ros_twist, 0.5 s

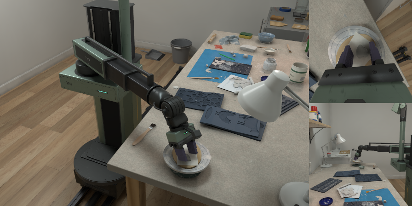R 389 653 93, 19 42 -89, 91 -41 0, 45. Base. Camera 1114 840 792, -77 -34 -54, -41 91 1

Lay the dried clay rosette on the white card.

twist: {linear: {x: -0.138, y: -0.027, z: 0.034}, angular: {x: 0.33, y: -0.15, z: 0.00}}
gripper: {position: 0.045}
cmd_vel: {linear: {x: 0.000, y: 0.000}, angular: {z: 0.000}}
